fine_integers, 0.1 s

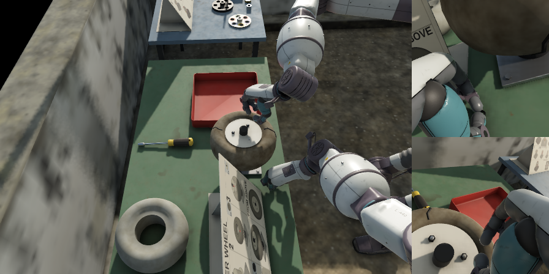R 734 -40 203, 11 8 -99, 57 -82 0, 5, tips 24 40 133, 26 77 135, 9 54 93. L 644 123 9, 4 -13 -99, -96 -27 0, 0, tips 24 -47 133, 27 -70 136, 9 -56 79. Base. Camera 840 686 1043, 5 -60 -80, -100 -3 -4
73385,-4018,20288,-29493,-9274,-2061,523,2432,3980,13337,2636,7655,13526,864,5431,9302,64364,12340,915,24322,-18498,1682,0,2437,-4651,13337,2703,-6994,13618,852,-5575,7861,0,0,0

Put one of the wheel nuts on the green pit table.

73443,-4104,20333,-29488,-9278,-2065,513,2433,3997,13336,2623,7672,13533,867,5435,9333,64344,12335,916,24320,-18491,1686,0,2520,-5142,13065,2754,-6574,13403,853,-5568,7878,-2,4,0
